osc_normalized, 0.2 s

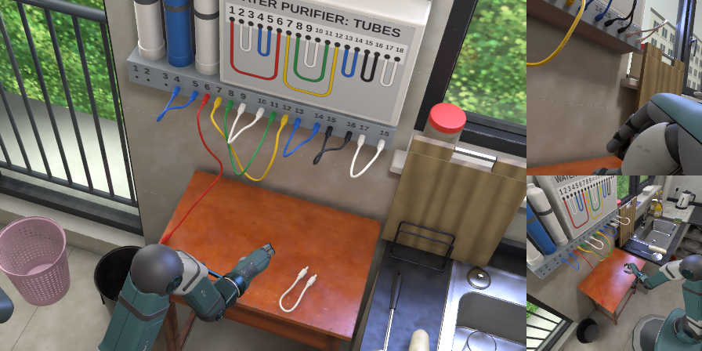R 573 -120 151, 78 12 -61, 54 -63 56, 12, tips 15 28 124, 15 66 125, 7 43 75. Base. Camera -333 -455 1649, 59 22 -78, 40 -91 4

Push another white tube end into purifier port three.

[-0.017, -0.276, -0.190, 0.316, 0.063, -0.191, 0.74, 0.000, 0.000, 0.000, 0.000, 0.000, 0.000, 0.000, 0.000, 0.000, 0.000, 0.000, 0.000]
